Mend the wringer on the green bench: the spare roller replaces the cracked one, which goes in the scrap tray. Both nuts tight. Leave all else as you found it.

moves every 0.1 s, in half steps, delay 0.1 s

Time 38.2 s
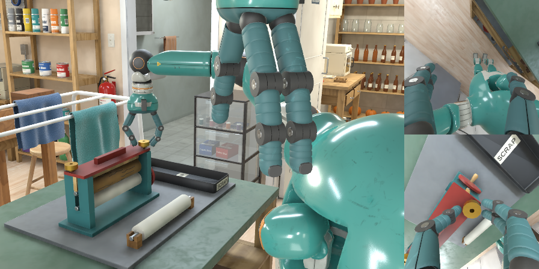C515 R459590554500600500599500512037t500473646i512526647m488526647e531534535 L511522338500600501473499596126t500575645i512426647m488426647e557500291

R501500502499618498500
R500500500499618498500
R501500502500618500500
R501500502500618500500
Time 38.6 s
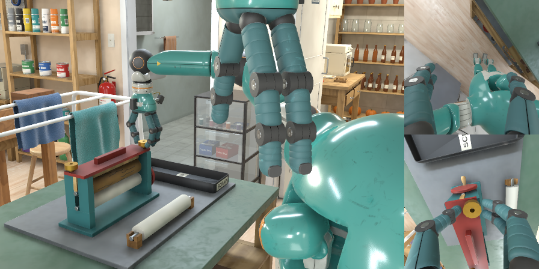C515 R459590554500600500573500432037t500473646i512526647m488526647e531533535 L511522338500600501473499596126t500575645i512426647m488426647e557500291

R501500502500618500500
R500500500500618500500
R502500499500616500500e499506503
R502500499500616500500
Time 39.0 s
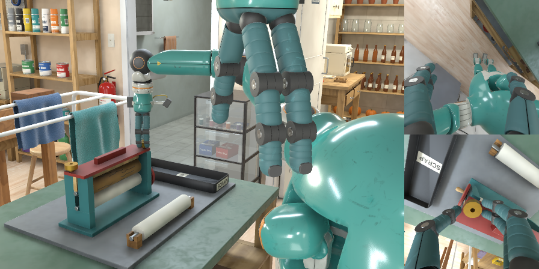C515 R459590554500600500495500400037t500473646i512526647m488526647e531533535 L511522338500600501473499596126t500575645i512426647m488426647e557500291

R502500499498608501500
R503500501500570500500
R500500500500526500500
hold
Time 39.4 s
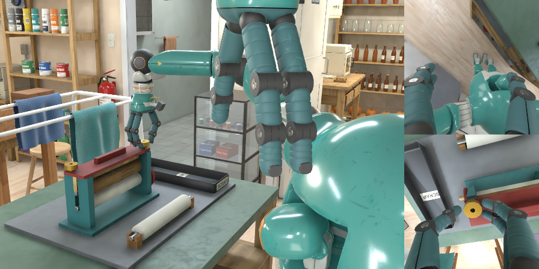C515 R459590554500600500438500422037t500473646i512526647m488526647e531533535 L511522338500600501473499596126t500575645i512426647m488426647e557500291

hold
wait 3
R500502500
hold
hold
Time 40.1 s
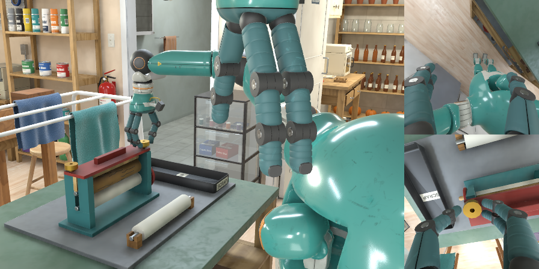C515 R459590554500600500438500422037t500473646i512526647m488526647e531533535 L511522338500600501473499596126t500575645i512426647m488426647e557500291

hold
Rt500505500i500494500m500495500
hold
R501500502500498500500t500505500m500495500
Rt500505500i500494500m500495500
R500500500500496500500t500500499i500499500m500494500
